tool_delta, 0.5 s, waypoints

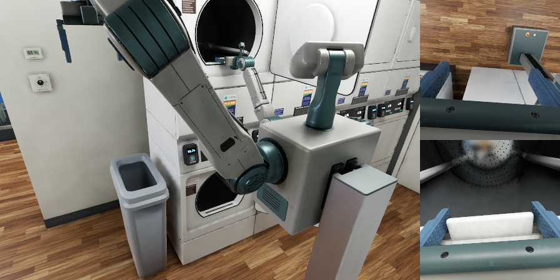R 97 195 1528, -47 1 88, 88 0 47, 110. L -293 87 668, 0 100 0, 88 0 47, 110. Camera 1726, 1 43 90, 100 -2 0

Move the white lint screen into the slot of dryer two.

R499501501500500500480 L499500500500500500500
